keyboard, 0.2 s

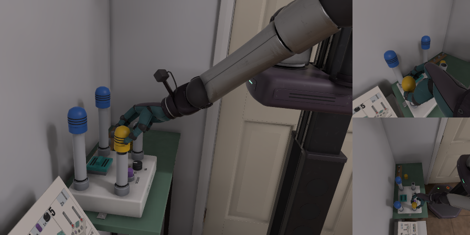R -113 344 690, -59 72 -36, -52 0 86, 35, tips 15 21 124, 23 71 126, 6 71 125, -11 43 56, -22 42 51. Base. Camera 584, 3 38 93, 100 -8 0

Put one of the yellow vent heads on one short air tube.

> a1 f3 l1 x15
